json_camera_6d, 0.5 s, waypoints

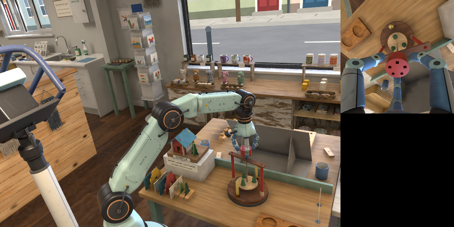R 346 166 1278, 15 90 42, 12 -44 89, 62, tips 0 -39 147, 34 20 147, -34 19 147. Base. Camera 987, -14 -90 -42
{"arm": {"position": [0.346, 0.166, 1.278], "rotation": [-0.982, 0.086, 0.170, 0.116, -0.436, 0.892], "gripper": 0.062, "thumb": [0.000, -0.039, 0.147], "index": [0.034, 0.020, 0.147], "middle": [-0.034, 0.019, 0.147]}, "base": [0.000, 0.000, 0.000]}

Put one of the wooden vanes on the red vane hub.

{"arm": {"position": [0.338, 0.137, 1.266], "rotation": [-0.984, 0.102, 0.146, 0.086, -0.445, 0.891], "gripper": 0.059, "thumb": [0.000, -0.036, 0.147], "index": [0.031, 0.018, 0.147], "middle": [-0.031, 0.018, 0.147]}, "base": [0.000, 0.000, 0.000]}
